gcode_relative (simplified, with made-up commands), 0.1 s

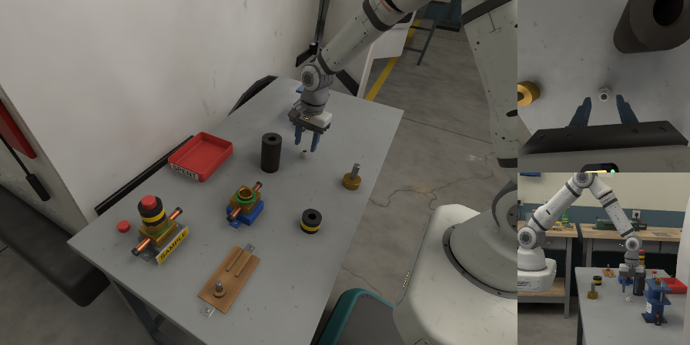R 549 -154 855, 0 -1 -100, 100 -3 0, 46. Base. Camera 272 515 1387, 41 -61 -68, -81 -58 3

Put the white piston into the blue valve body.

G91 G1 X-0.3 Y0.6 Z-1.0 A0.4 B-0.1 C0.3 S45.8
